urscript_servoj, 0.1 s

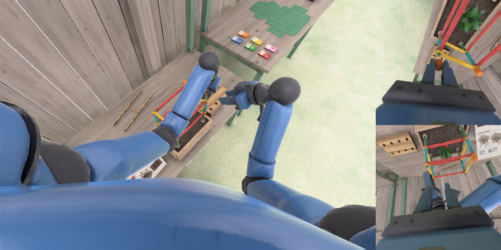R joints -5 12 131 35 -111 -31, 489 -60 1217, 34 57 -75, -86 52 0, 32. L joints -22 30 88 -1 -107 5, 594 14 1096, 18 -5 -98, 28 96 0, 20. Torso joints 833. Base. Camera 92 11 1738, 43 9 -90, 19 -98 0
servoj([-0.0870, 0.2158, 2.2856, 0.6168, -1.9433, -0.5420]) # right
rq_move(167) # right
servoj([-0.3795, 0.5200, 1.5336, -0.0145, -1.8690, 0.0872]) # left
rq_move(201) # left
set_torso([0.833])
set_base([0.000, 0.000, 0.0000])

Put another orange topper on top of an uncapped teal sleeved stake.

servoj([-0.3813, 0.5016, 1.5048, -0.0134, -1.8178, 0.0860]) # left
rq_move(255) # left
